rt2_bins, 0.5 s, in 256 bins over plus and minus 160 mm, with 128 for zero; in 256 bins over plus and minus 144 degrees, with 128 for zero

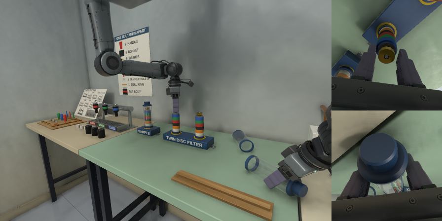R 169 -380 824, 30 49 -82, -86 52 0, 60. L 337 93 970, 0 0 -100, -82 -57 0, 37. Base. Camera -367 -381 1130, 78 60 -19, 60 -80 -4

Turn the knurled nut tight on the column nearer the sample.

0 128 128 128 128 128 128 120 128 128 128 128 128 181 154 128 128 128
